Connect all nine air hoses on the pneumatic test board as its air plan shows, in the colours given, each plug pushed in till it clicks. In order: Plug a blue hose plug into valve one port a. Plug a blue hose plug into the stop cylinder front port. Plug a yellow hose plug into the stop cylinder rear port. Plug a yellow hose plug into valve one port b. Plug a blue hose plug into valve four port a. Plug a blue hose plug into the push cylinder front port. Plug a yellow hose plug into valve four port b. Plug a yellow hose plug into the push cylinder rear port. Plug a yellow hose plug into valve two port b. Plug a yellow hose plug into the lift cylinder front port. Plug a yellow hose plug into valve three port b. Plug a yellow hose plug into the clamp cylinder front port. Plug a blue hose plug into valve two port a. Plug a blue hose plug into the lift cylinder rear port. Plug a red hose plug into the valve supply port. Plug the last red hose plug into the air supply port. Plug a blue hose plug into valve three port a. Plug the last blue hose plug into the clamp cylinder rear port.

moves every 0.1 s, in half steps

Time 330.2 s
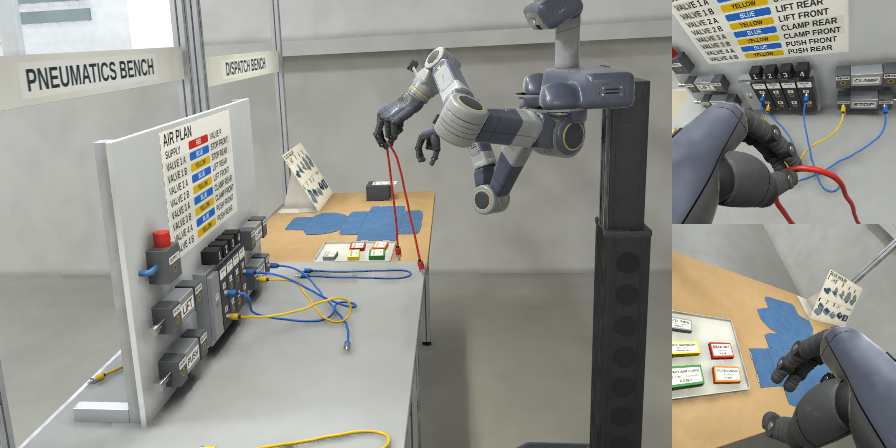C514 R571602866486598515433479571027t515526624i524568626m506568625r490540566l479539559e615627815 L532567729487594532593500537000t514455624i524445625m507441625r490457556l478458551e566546649

hold
hold
hold
hold
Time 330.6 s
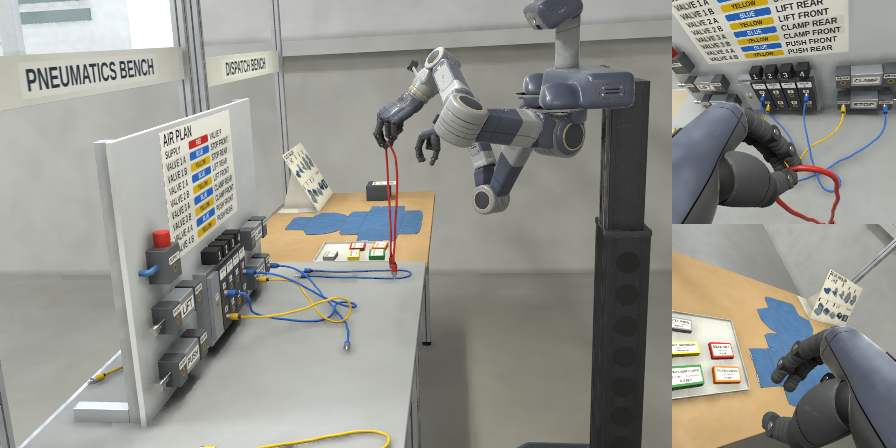C514 R571602866486598515433479571027t515526624i524568626m506568625r490540566l479539559e615627815 L532567729487594532593500537000t514455624i524445625m507441625r490457556l478458551e566546649

hold
hold
hold
hold
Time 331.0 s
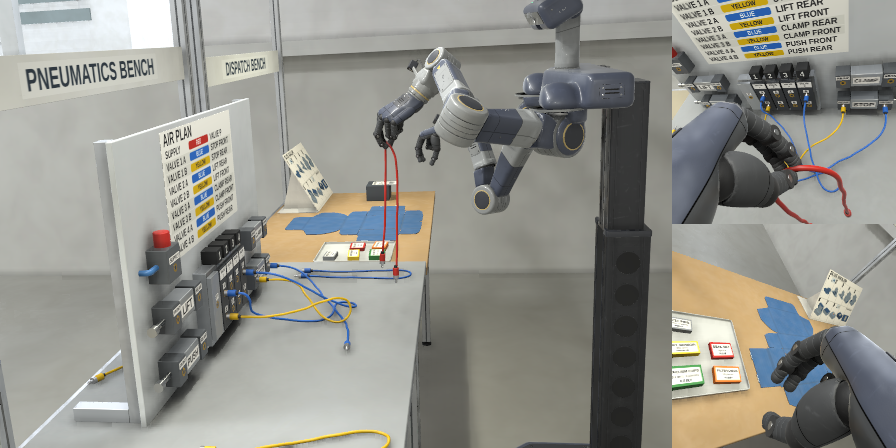C514 R571602866486598515433479571027t515526624i524568626m506568625r490540566l479539559e615627815 L532567729487594532593500537000t514455624i524445625m507441625r490457556l478458551e566546649

hold
hold
hold
hold
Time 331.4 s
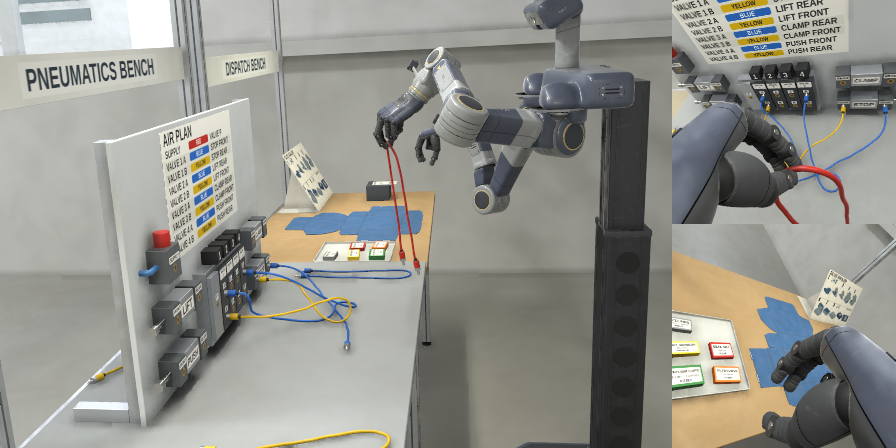C514 R571602866486598515433479571027t515526624i524568626m506568625r490540566l479539559e615627815 L532567729487594532593500537000t514455624i524445625m507441625r490457556l478458551e566546649

hold
hold
hold
hold
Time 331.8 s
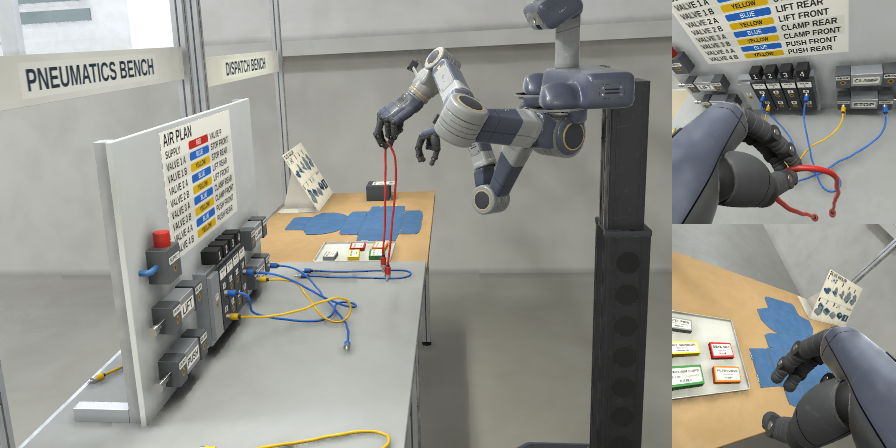C514 R571602866486598515433479571027t515526624i524568626m506568625r490540566l479539559e615627815 L532567729487594532593500537000t514455624i524445625m507441625r490457556l478458551e566546649

hold
hold
hold
hold
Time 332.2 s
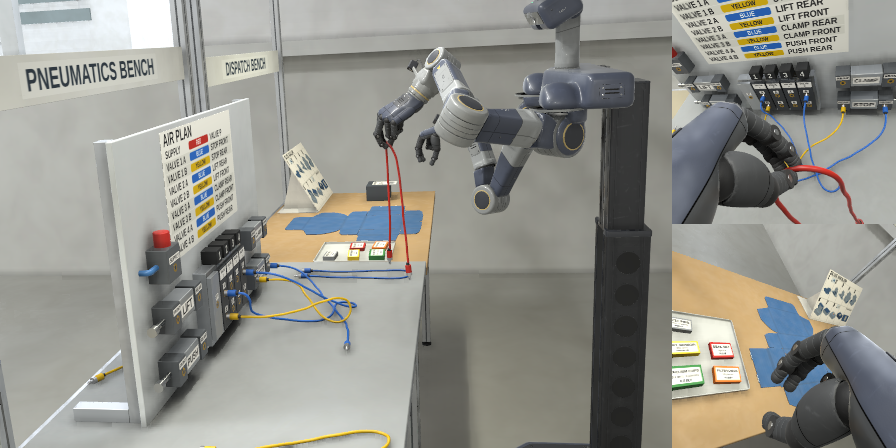C514 R571602866486598515433479571027t515526624i524568626m506568625r490540566l479539559e615627815 L532567729487594532593500537000t514455624i524445625m507441625r490457556l478458551e566546649

hold
hold
hold
hold
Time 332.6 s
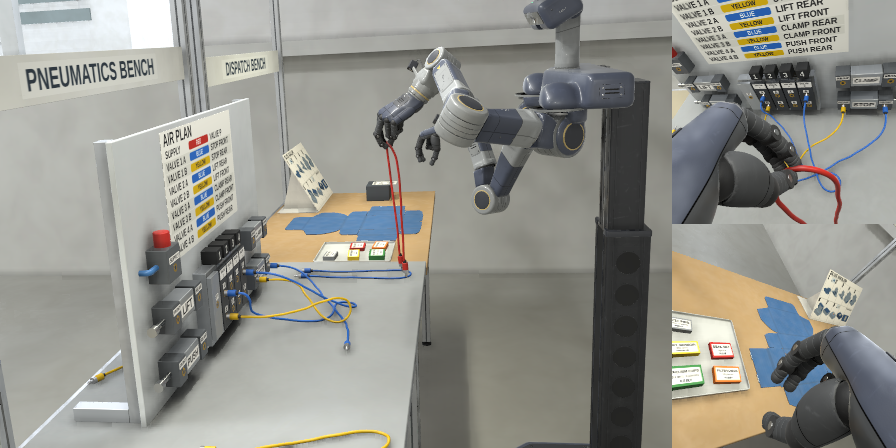C514 R571602866486598515433479571027t515526624i524568626m506568625r490540566l479539559e615627815 L532567729487594532593500537000t514455624i524445625m507441625r490457556l478458551e566546649

hold
hold
hold
hold
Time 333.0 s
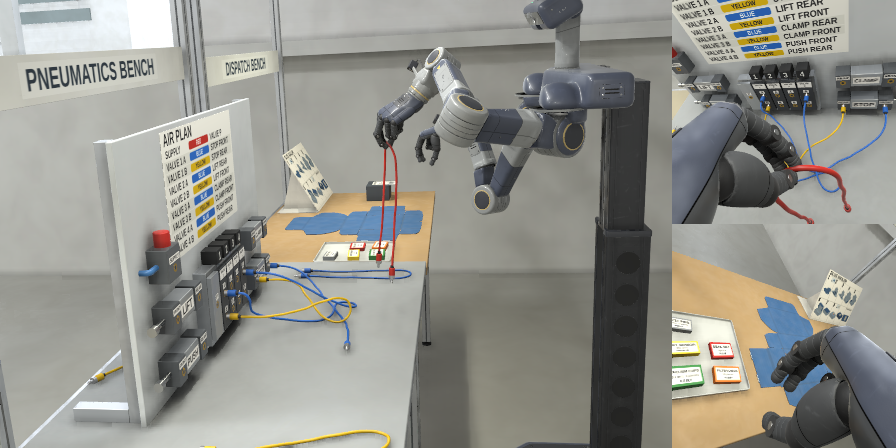C514 R571602866486598515433479571027t515526624i524568626m506568625r490540566l479539559e615627815 L532567729487594532593500537000t514455624i524445625m507441625r490457556l478458551e566546649

hold
hold
hold
hold
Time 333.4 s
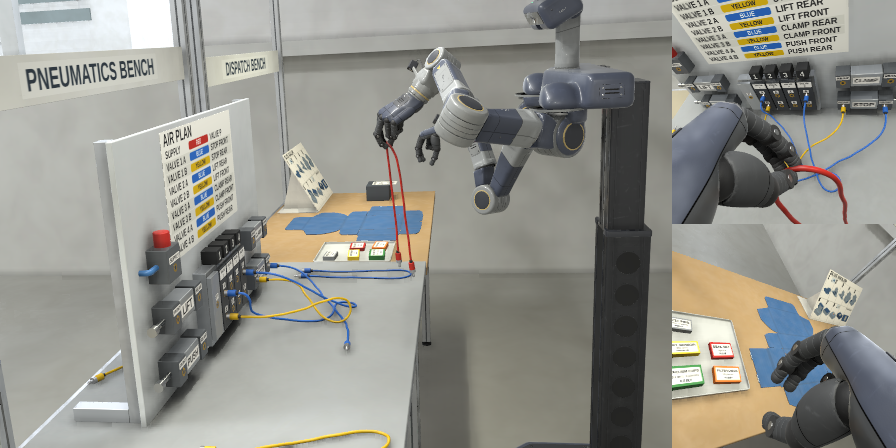C514 R571602866486598515433479571027t515526624i524568626m506568625r490540566l479539559e615627815 L532567729487594532593500537000t514455624i524445625m507441625r490457556l478458551e566546649

hold
hold
hold
hold
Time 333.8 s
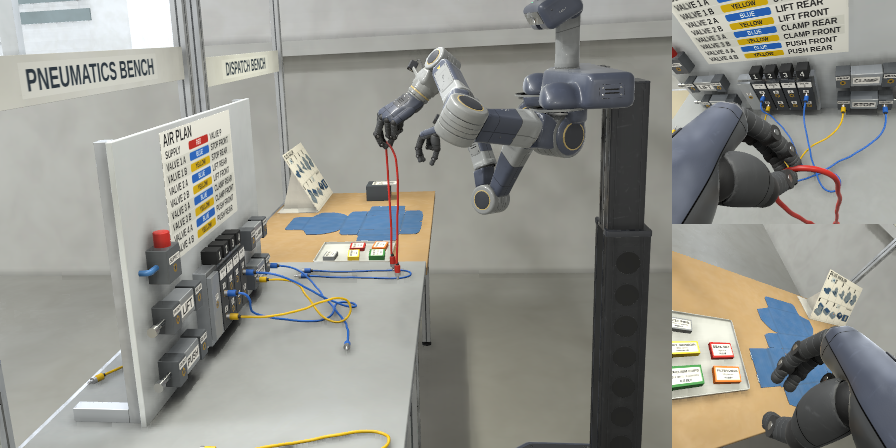C514 R571602866486598515433479571027t515526624i524568626m506568625r490540566l479539559e615627815 L532567729487594532593500537000t514455624i524445625m507441625r490457556l478458551e566546649

hold
hold
hold
hold
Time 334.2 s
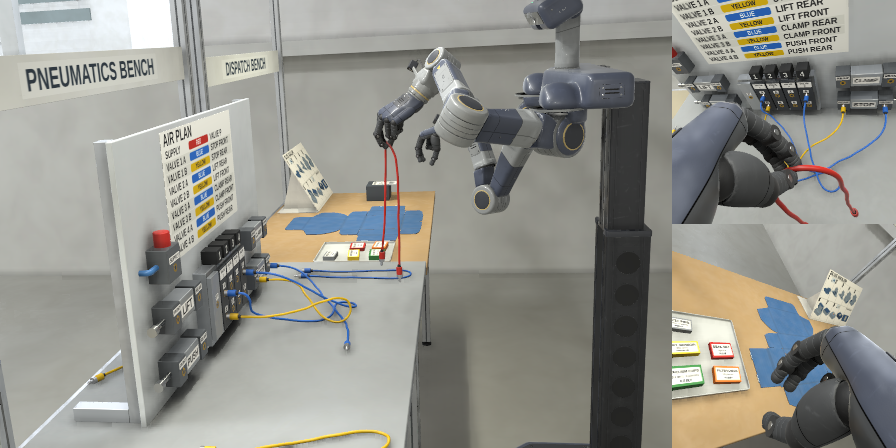C514 R571602866486598515433479571027t515526624i524568626m506568625r490540566l479539559e615627815 L532567729487594532593500537000t514455624i524445625m507441625r490457556l478458551e566546649

hold
hold
hold
hold
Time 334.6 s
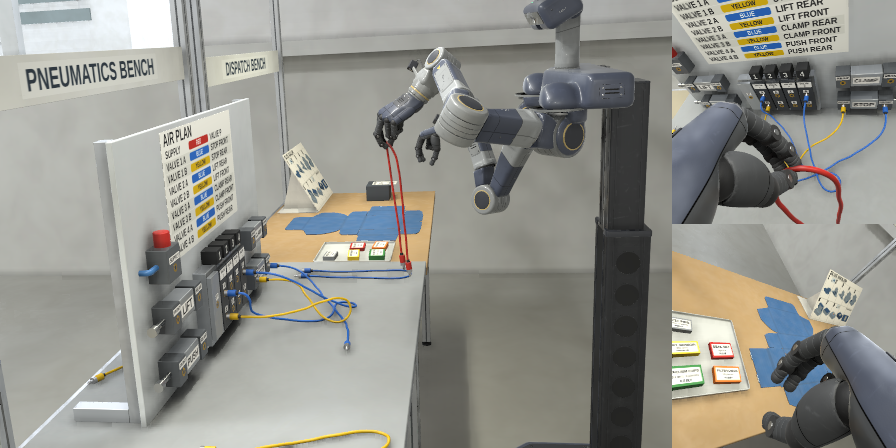C514 R571602866486598515433479571027t515526624i524568626m506568625r490540566l479539559e615627815 L532567729487594532593500537000t515455624i524445625m507441625r490457556l478458551e566546649

hold
hold
hold
hold
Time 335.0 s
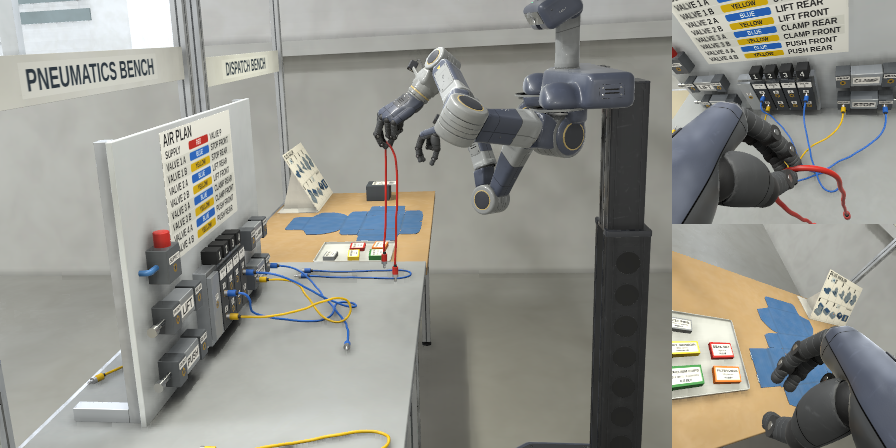C514 R571602866486598515433479571027t515526624i524568626m506568625r490540566l479539559e615627815 L532567729487594532593500537000t514455624i524445625m507441625r490457556l478458551e566546649

hold
hold
hold
hold
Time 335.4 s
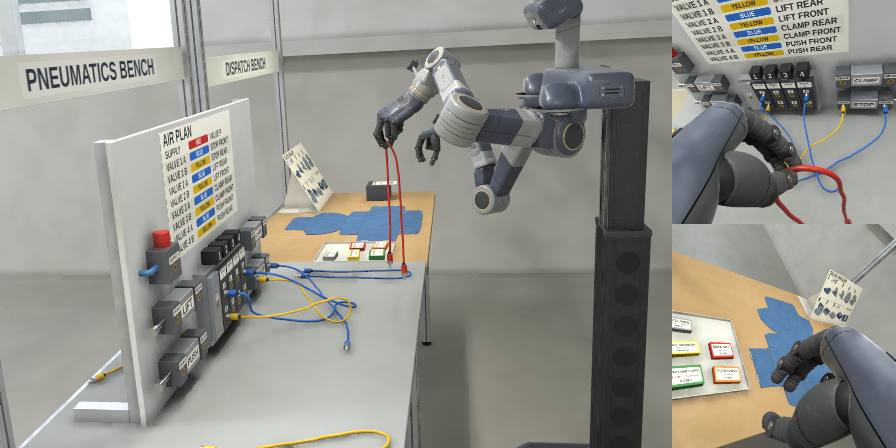C514 R571602866486598515433479571027t515526624i524568626m506568625r490540566l479539559e615627815 L532567729487594532593500537000t514455624i524445625m507441625r490457556l478458551e566546649

hold
hold
hold
hold
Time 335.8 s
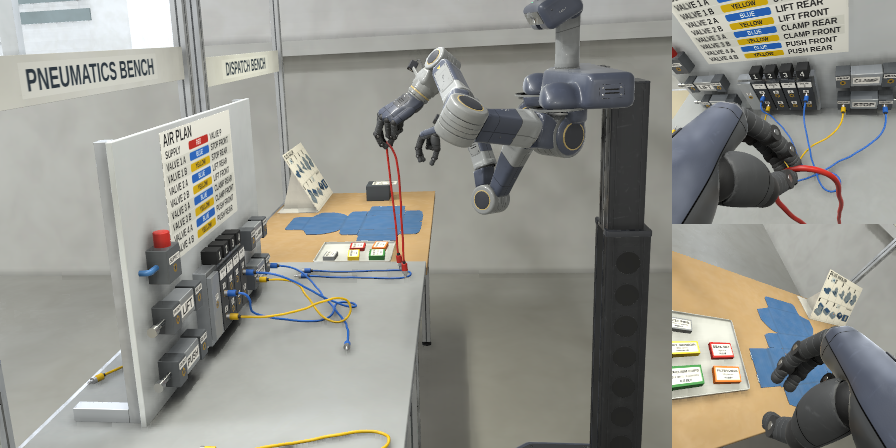C514 R571602866486598515433479571027t515526624i524568626m506568625r490540566l479539559e615627815 L532567729487594532593500537000t514455624i524445625m507441625r490457556l478458551e566546649

hold
hold
hold
hold
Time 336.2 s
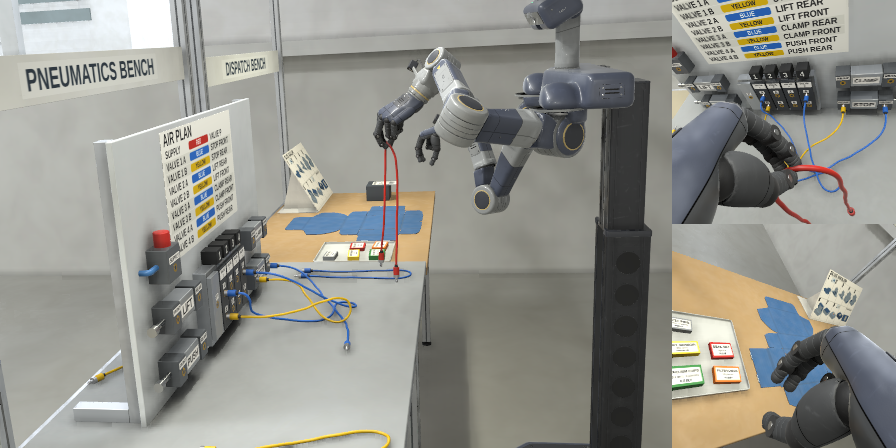C514 R571602866486598515433479571027t515526624i524568626m506568625r490540566l479539559e615627815 L532567729487594532593500537000t514455624i524445625m507441625r490457556l478458551e566546649

hold
hold
hold
hold
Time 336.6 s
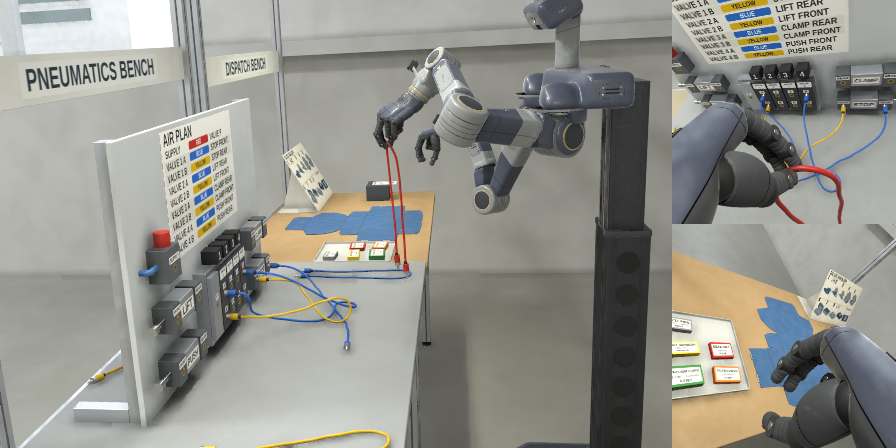C514 R571602866486598515433479571027t515526624i524568626m506568625r490540566l479539559e615627815 L532567729487594532593500537000t515455624i524445625m507441625r490457556l478458551e566546649

hold
hold
hold
hold
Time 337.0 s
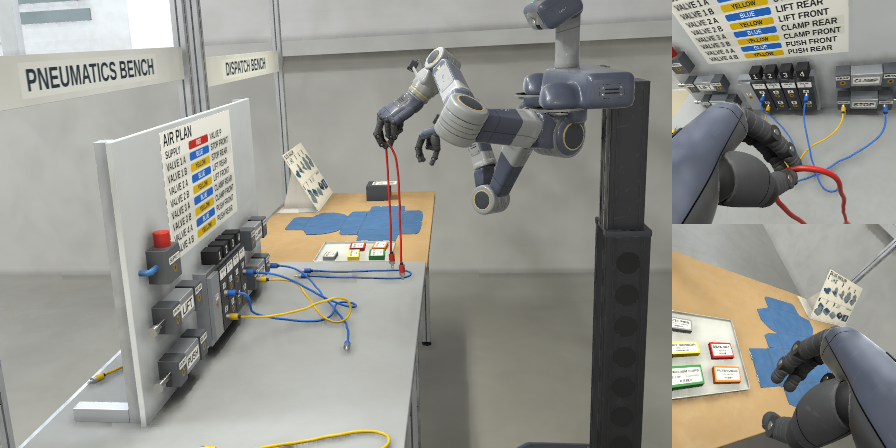C514 R571602866486598515433479571027t515526624i524568626m506568625r490540566l479539559e615627815 L532567729487594532593500537000t514455624i524445625m507441625r490457556l478458551e566546649

hold
hold
hold
hold
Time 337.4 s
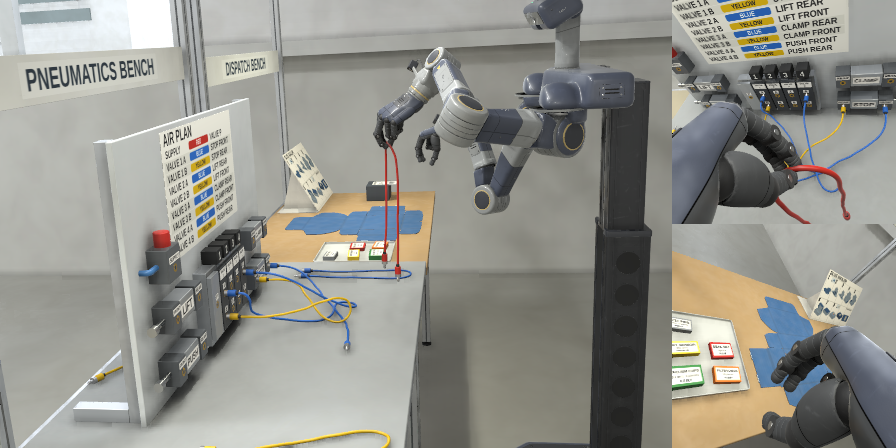C514 R571602866486598515433479571027t515526624i524568626m506568625r490540566l479539559e615627815 L532567729487594532593500537000t514455624i524445625m507441625r490457556l478458551e566546649

hold
hold
hold
hold
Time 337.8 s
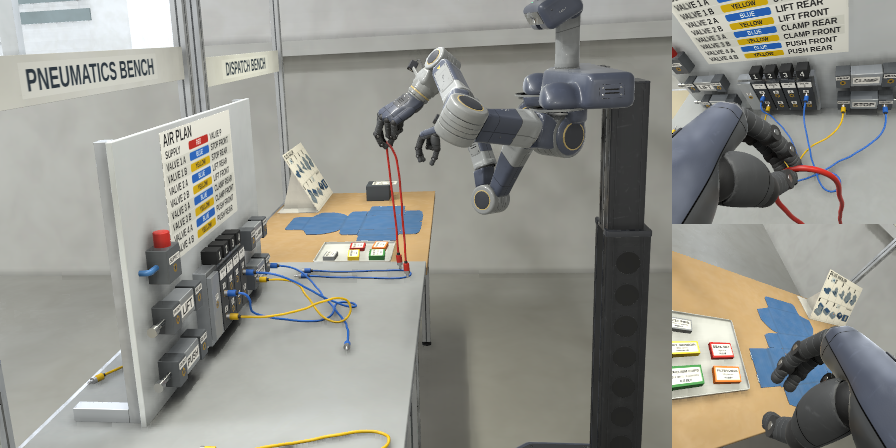C514 R571602866486598515433479571027t515526624i524568626m506568625r490540566l479539559e615627815 L532567729487594532593500537000t515455624i524445625m507441625r490457556l478458551e566546649

hold
hold
hold
hold
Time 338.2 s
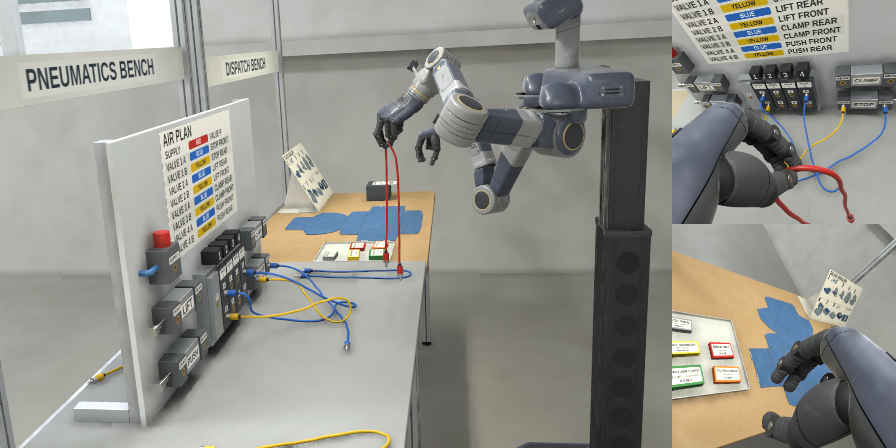C514 R571602866486598515433479571027t515526624i524568626m506568625r490540566l479539559e615627815 L532567729487594532593500537000t514455624i524445625m507441625r490457556l478458551e566546649

hold
hold
hold
hold
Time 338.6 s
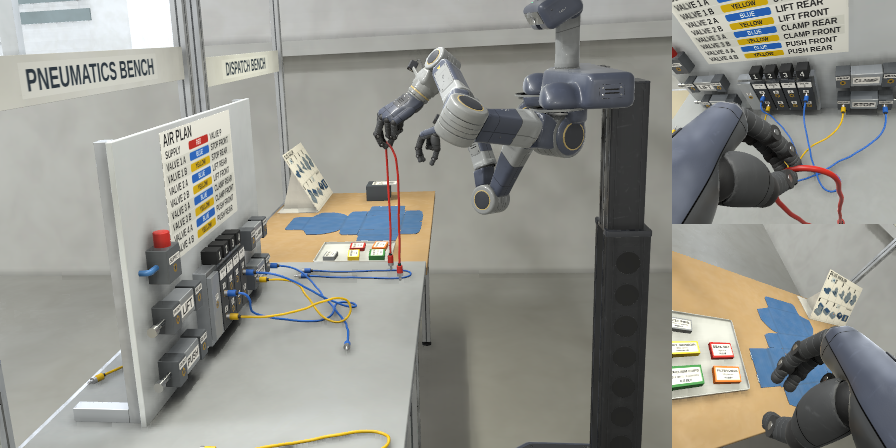C514 R571602866486598515433479571027t515526624i524568626m506568625r490540566l479539559e615627815 L532567729487594532593500537000t514455624i524445625m507441625r490457556l478458551e566546649

hold
L496506463511490496500e519516467
L491514426521478494500e545528429
L489516409526472493500e559530421
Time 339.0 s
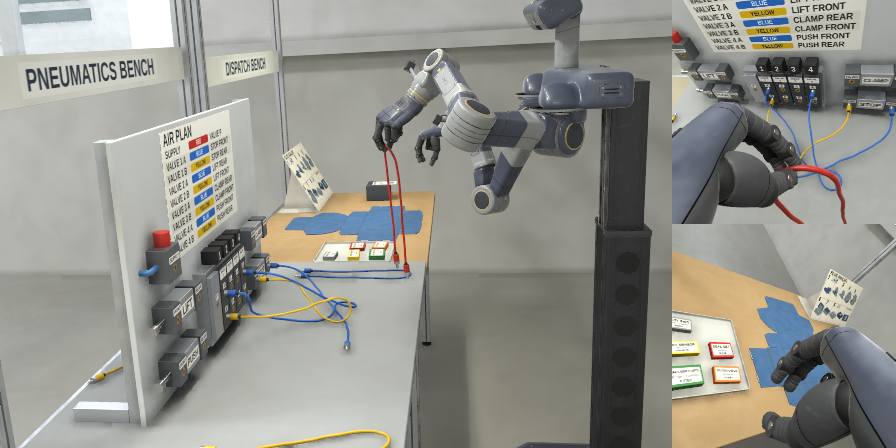C514 R571603866486598515433480571027t515526624i524568626m506568625r490540566l479539559e615627815 L530569722487592538590495544000t514455624i524445625m507441625r490457556l478458551e571549642

L490516412525472495500e558538429
L490518414524472496500e555548442
L489518419524472496500e553556450
L489516422524472496500e554554456
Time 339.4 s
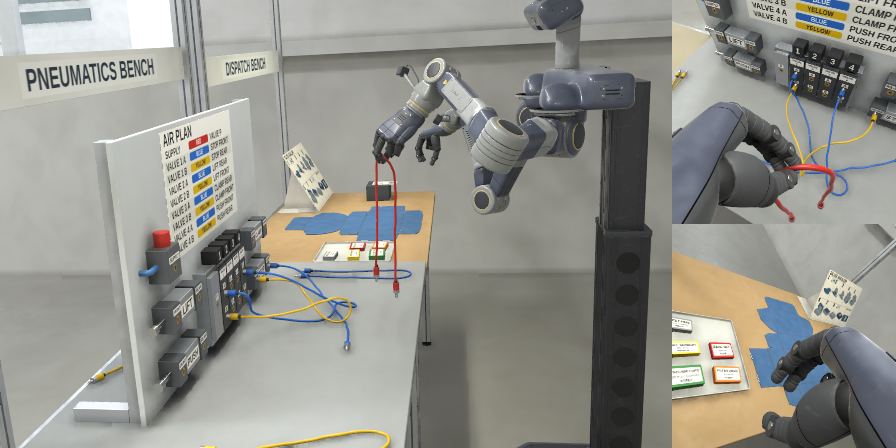C514 R572602865486598515433479571027t515526624i524568626m506568625r490540566l479539559e614627815 L527572703481584551578482560000t514455624i524445625m507441625r490457556l478458551e584559628

L491516423523470498500e554554462
L493518427520470501500e552546470
L495520434519468502500
L499526448513466503500
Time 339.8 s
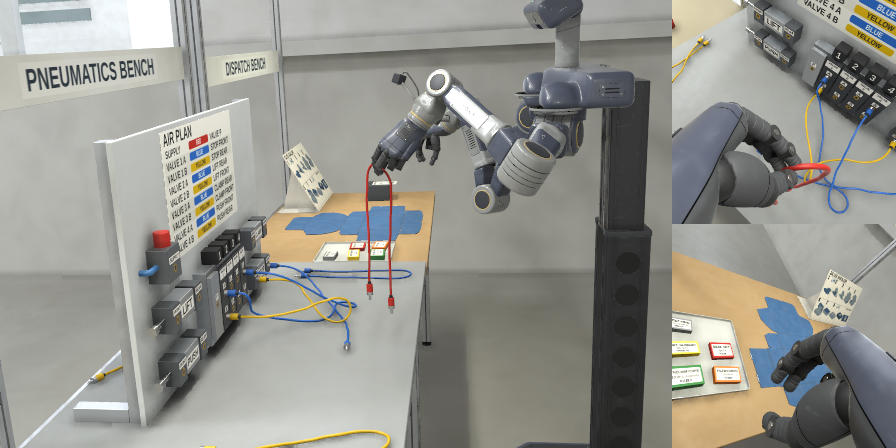C514 R571602865486598515433479571027t515526624i524568626m506568625r490540566l479539559e615627815 L524576687468575558563471572000t514455624i524445625m507441625r490457556l478458551e595570621

L499530463509464502500
L501534483507464501500
L504540501508466499500e489514507
L509546530513474493500e474516513
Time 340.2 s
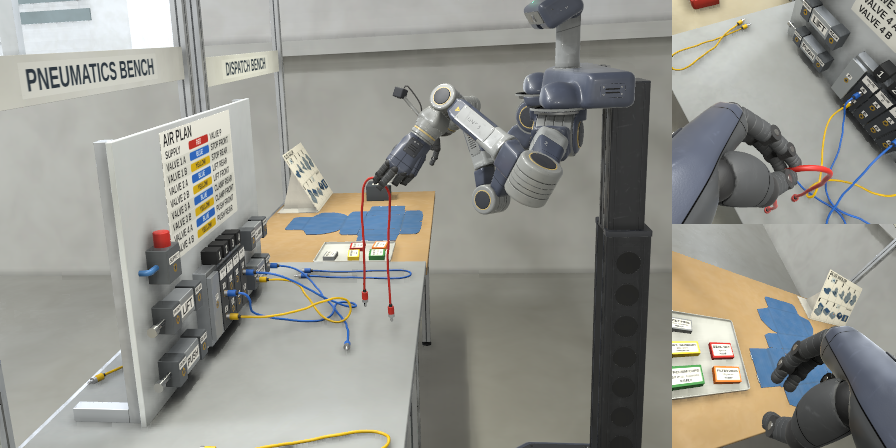C514 R571602865486598515433479571027t515526624i524568626m506568625r490540566l479539559e615627815 L523583682454571554545466583000t514455624i524445625m507441625r490457556l478458551e597575621

L510550554523482488500e465526523
L513548570526490487500e464536528
L513546575524498486500e467538528
L512546574521502486500e468538533
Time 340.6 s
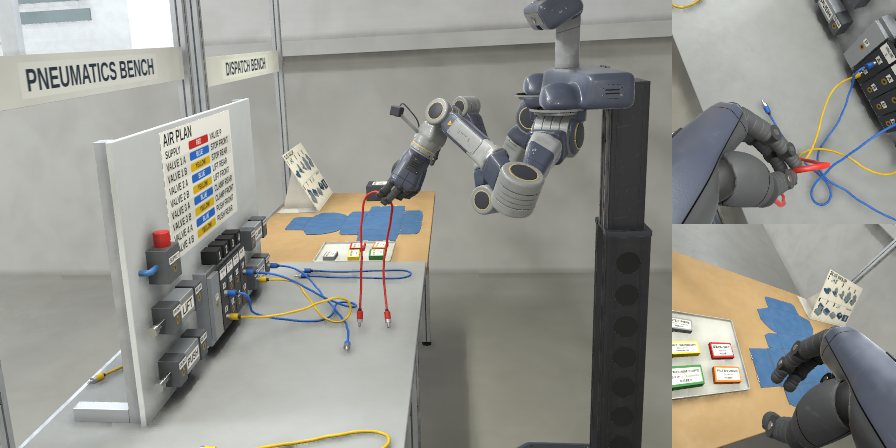C514 R571603865486598515433479571027t515526624i524568626m506568625r490540566l479539559e615627815 L526595697454565561531447579000t514455624i524445625m507441625r490457556l478458551e590582627

L512550571517504485500e469532534
L513554570507504485500e464522535
L511556569499506486500e458514538
L509558564493508487500e455510546
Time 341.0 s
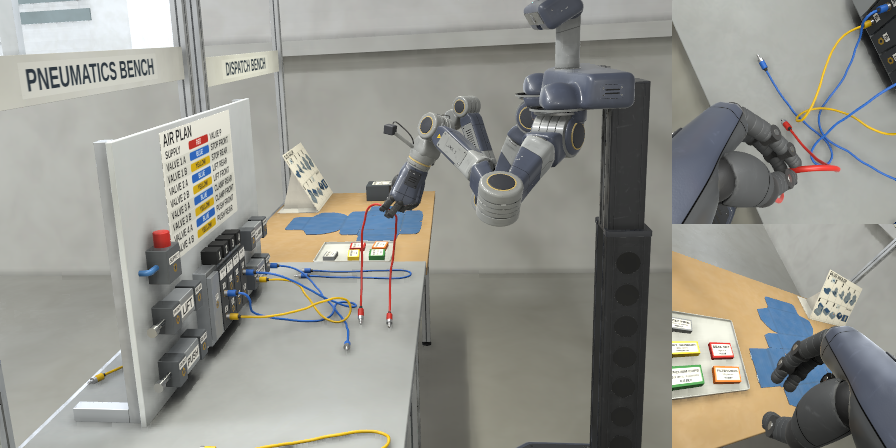C514 R571602865486598515433479571027t515526624i524568626m506568625r490540566l479539559e615627815 L528607713464565566527439575000t514455624i524445625m507441625r490457556l478458551e582587635

L509562562489508486500
L509562562486508486500
L509562562486510486500
L509562562487508484500
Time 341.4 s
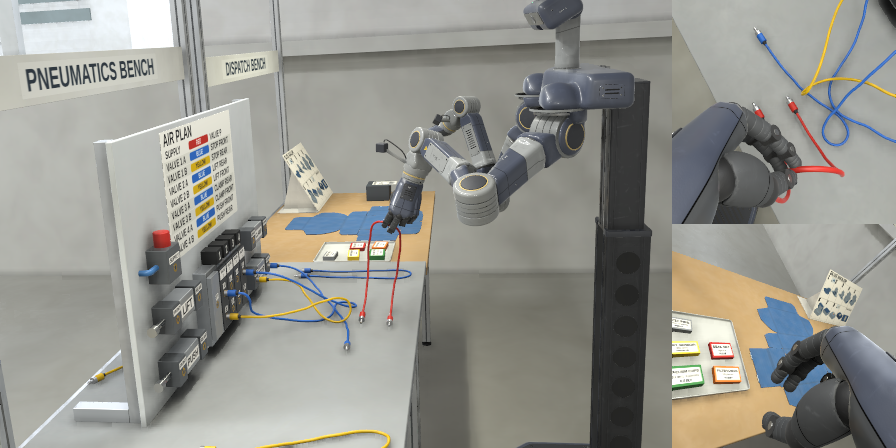C514 R571602866486598515433479571027t515526624i524568626m506568625r490540566l479539559e615627815 L530621726476575561526444579000t514455624i524445625m507441625r490457556l478458551e572589647

L509562562485508483500
L509562562483506486500
L509564562483506489500t504477489
L509564562481504492500
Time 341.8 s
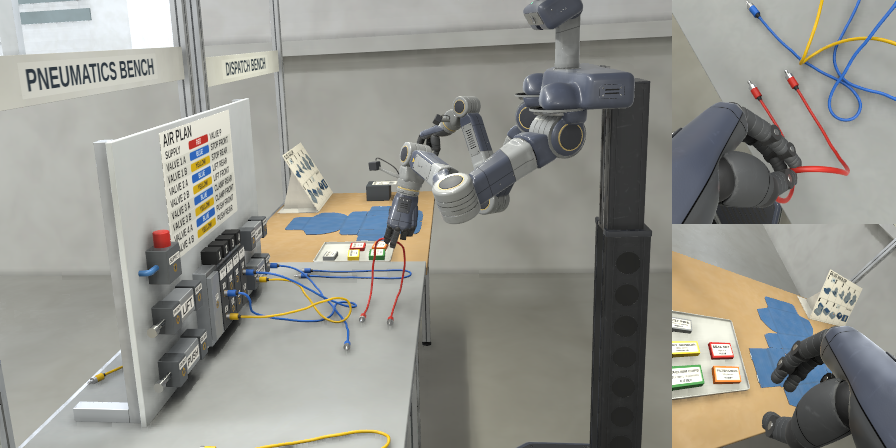C514 R571602866486598515433479571027t515526624i524568626m506568625r490540566l479539559e615627815 L532636740487584553524451584000t514455624i524445625m507441625r490457556l478458551e564592663

L510564560478504495500e475502588
L510564560476504501500e480500594
L509566559473502504500e488504604
L512566559472502503500e498506610
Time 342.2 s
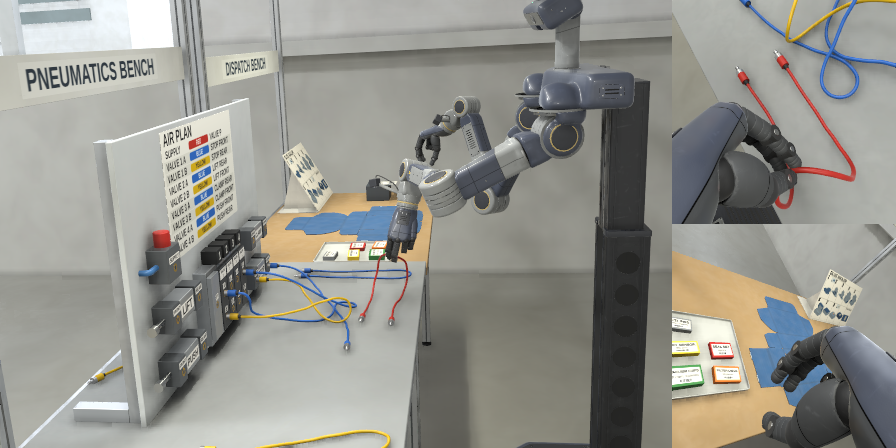C514 R572603866486598515433479571027t515526624i524568626m506568625r490540566l479539559e615627815 L533649751490592539525465590000t514455624i524445625m507441625r490457556l478458551e560593684

L512566559472502503500e509506616
L512566559473502504500e521508620
L510566557475500503500e535508621
L508556548477500502500
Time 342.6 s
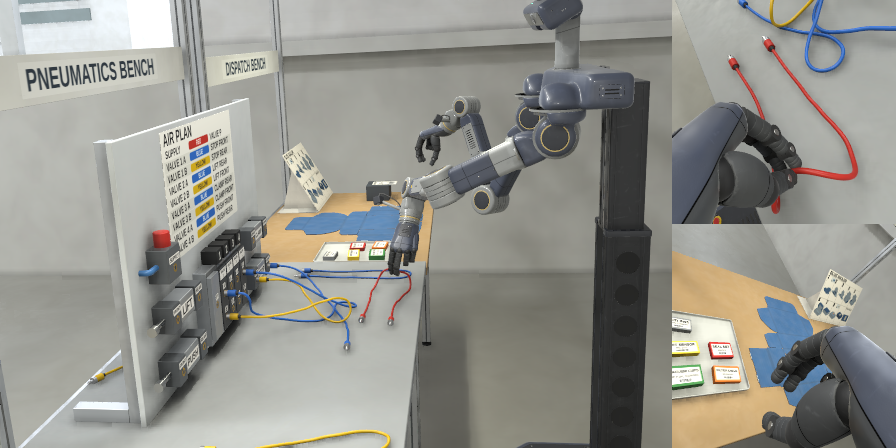C514 R572603866486598515433479571027t515526624i524568626m506568625r490540566l479539559e614627815 L536666766488598516527488596000t514455624i524445625m507442624r490457556l478458551e564594711

L508544535482500503500
L505524517
L502506504499500502500
hold
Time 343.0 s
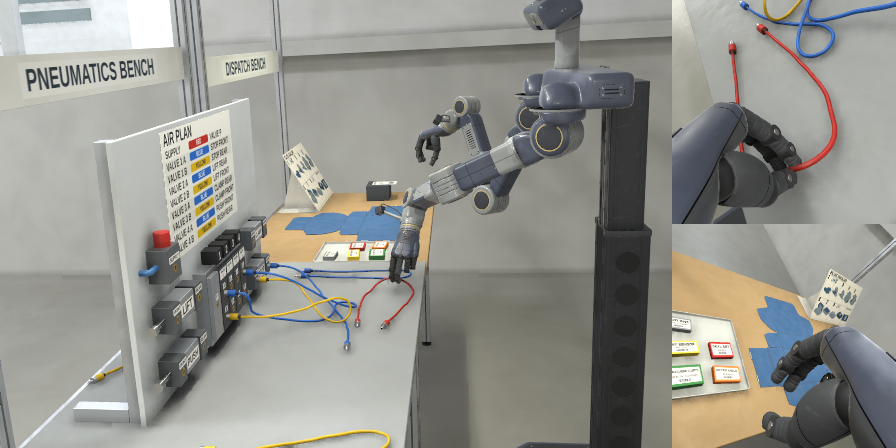C514 R572603866486598515433479571027t515526624i524568626m506568625r490540566l479539559e614627815 L536672770487599507527496596000t514455624i525445625m507442625r490457556l478458551e571595723

hold
hold
hold
Lt503481491i497509496m499509496r500500501l501501501
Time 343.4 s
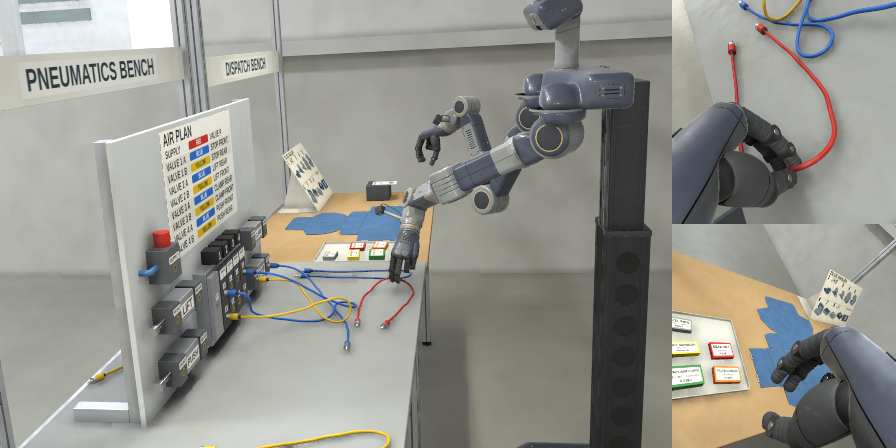C514 R571603866486598515433479571027t515526624i524568626m506568625r490540566l479539559e614627815 L536672770487599508527496596000t514455624i525445625m507442625r490457556l478458551e571595723

L503498497t502499498i498498499m499499499r500500503
R503498497 Lt501519501i500486500m499488500r500502507l501503505
Lt501525501i500482500m500485500r500503508l501502507
Lt501526501i500483500m500486501r500502506
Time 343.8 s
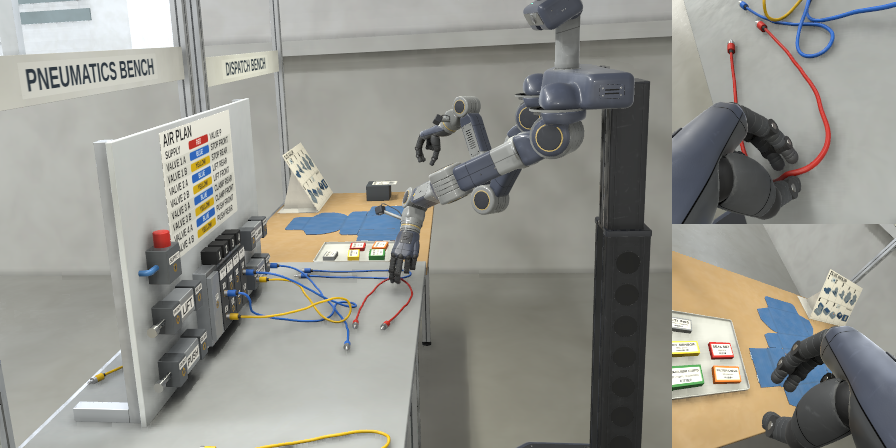C514 R572603866486598515433479571027t515526624i524568626m506568625r490540566l479539559e614627815 L536672770487599508527496596020t515468624i524433625m506432625r490459562l479461555e571595723

Lt500514500i500492500m500493501r500501503l500500504
Lt500505500r500500502
hold
Lt500499500
Lm500501500
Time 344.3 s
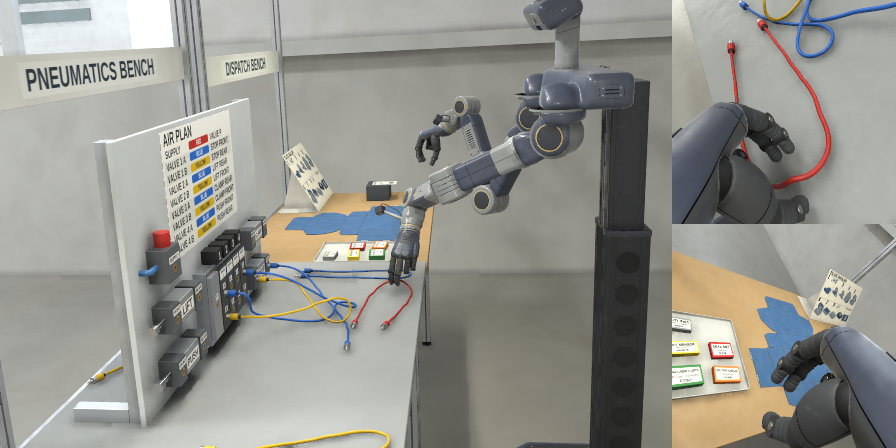C514 R572603866486598515433479571027t515526624i524568626m506568625r490540566l479539559e614627815 L536672770487599508527496596041t515482624i524425625m506425626r490460566l478461559e571595723

L503490497
L505476497
L505458497
L508442496
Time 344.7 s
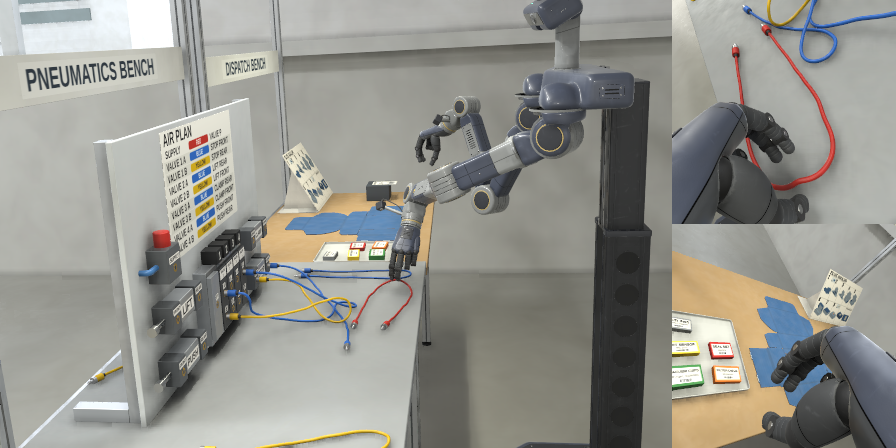C514 R572603866486598515433479571027t515526624i524568626m506568625r490540566l479539559e614627815 L537667770487599508527496596040t515481624i524425625m506426626r490460566l478461559e569594721

L511432496
L511424496e479468488
L509440495e484470492
L505472497
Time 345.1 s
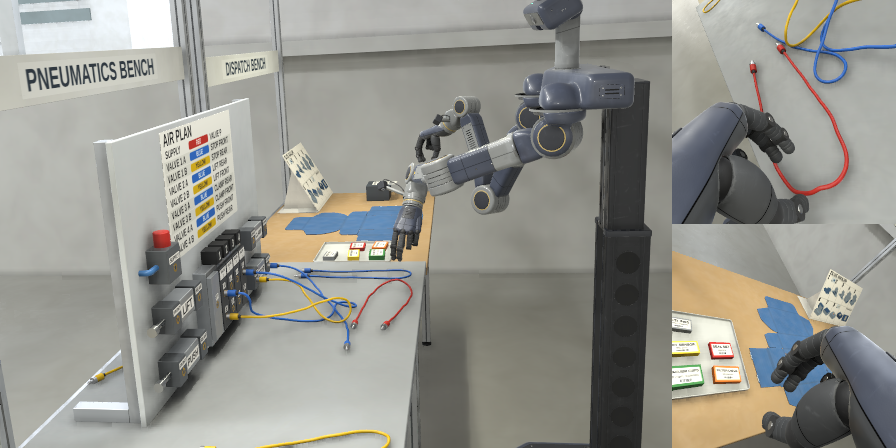C514 R572603866486598515433479571027t515526624i524568626m506568625r490540566l479539559e615627815 L539653770486599508527496596040t515481624i524425625m506426626r490460566l478461559e565588718

hold
hold
L501490473498506499500t500495500i500504500m500505500
L502478447496512499500
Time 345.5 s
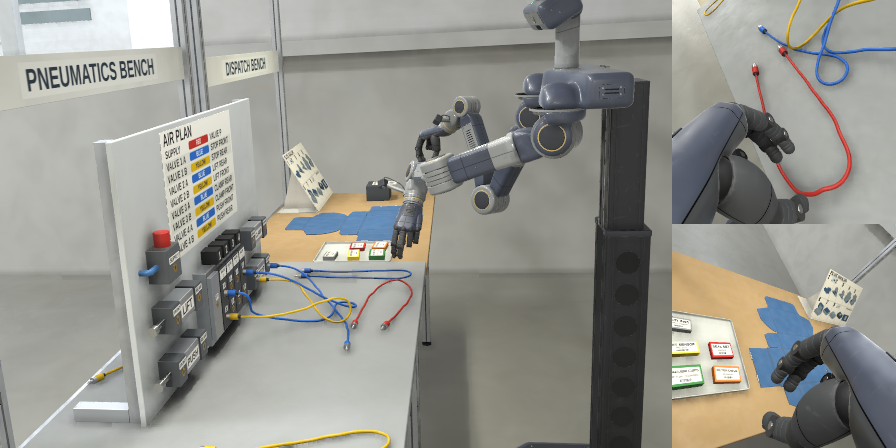C514 R572603866486598515433480571027t515526624i524568626m506568625r490540566l479539559e615627815 L539651768487599507529497596039t515480624i524426625m506427626r490460566l478461559e563588716

L501470423496514499500i500504500m500505500
L501466410494516498500t499500500i500501500m500501500e473488413
L500464405493518499500t500495499i499502500m500503499r500500499e476482409
L502464406493518499500t500498500i500502500m500501500r500500501e480468411
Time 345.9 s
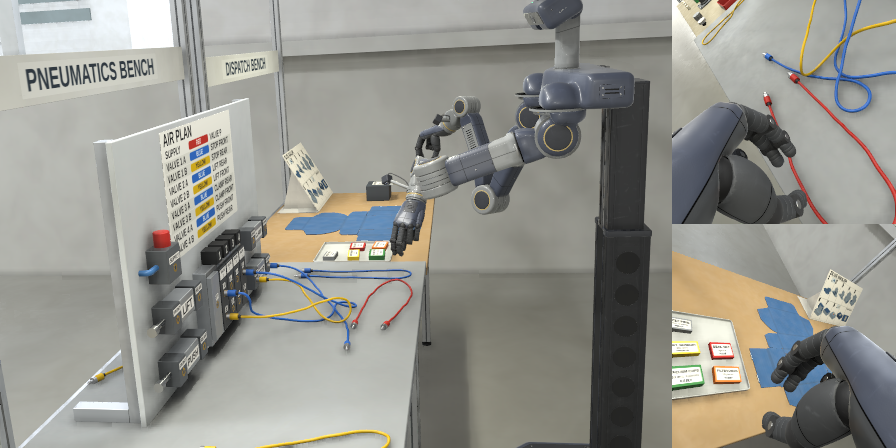C514 R571602866486598515433479571027t515526624i524568626m506568625r490540566l479539559e615627815 L539644750488599505540500591030t515476624i524430625m506431625r490460566l478461559e558586697

L500464408493518499500t500494499i500503500m500504499r500500499e480440414
L500464408493518499500t501486497i499507499m500507498r500500497l501500498e483412419
L500462405493516499500t500498500i500501500m500501500r500500499l501500500e492404421
L501462403493516499500t500504501m500497501r500500501e503408423
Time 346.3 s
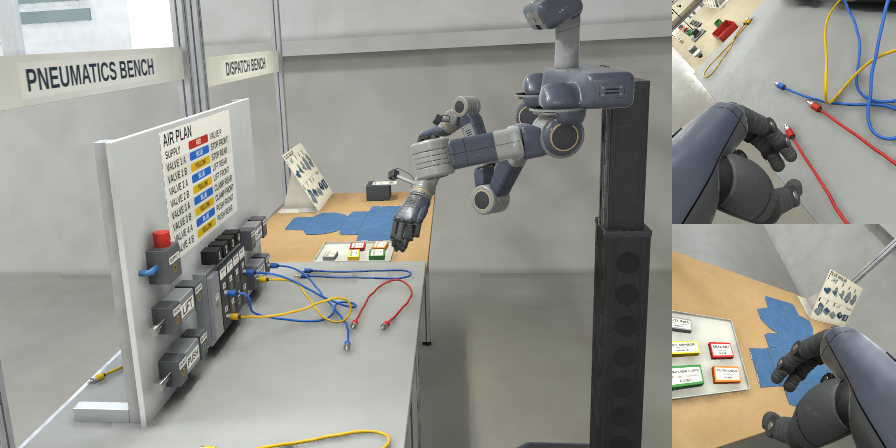C514 R572603866486598515433479571027t515526624i524568626m506568625r490540566l479539559e615627815 L538637729489599502552504585014t516466622i523435625m506437624r490460564l479461558e554569678

L503464404493516499500t499509502e516424417
L502464406493516499500l500500501e525438415
L500464405493516499500
L500462405494514501500
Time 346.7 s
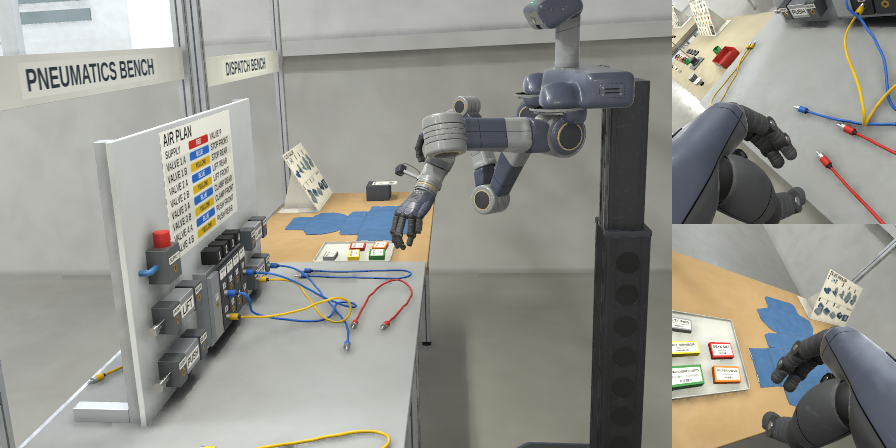C514 R572602866486598515433479571027t515526624i524568626m506568625r490540566l479539559e615627815 L538630711489599499562508578026t515474624i524433625m506433625r490460566l479461560e560554658

L502464406493514502500e556450412
L502464409493514502500e567464408
L502462409494514501500e582492402
L502462406494514501500e598506399
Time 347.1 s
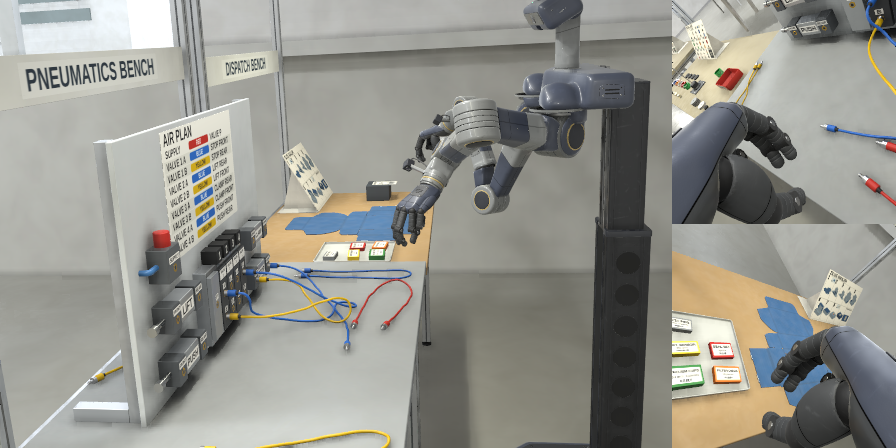C514 R572603866486598515433479571027t515526624i524568626m506568625r490540566l479539559e615627815 L538621688488599495571512570027t515474624i524433625m506432625r490460566l479461560e575548637

L500464405495514503500e609502411
L502464406495514503500e618502421
L503462407495514503500e626502435
L502462406495514503500
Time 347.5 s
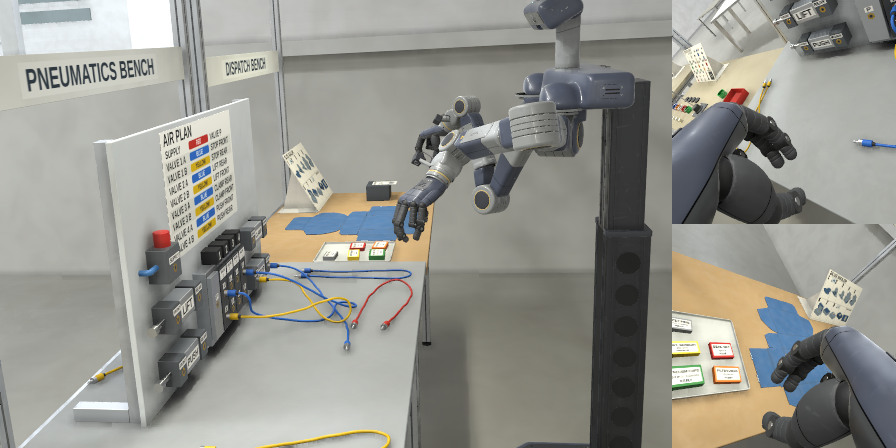C514 R572602865486598515433479571027t515526624i524568626m506568625r490540566l479539559e615627815 L538614670486599493577515562027t515474624i524433625m506432625r490460566l479461560e601548619

L502464406495514503500
L502464406495514503500
L503464407495514503500
L503464414495514503500
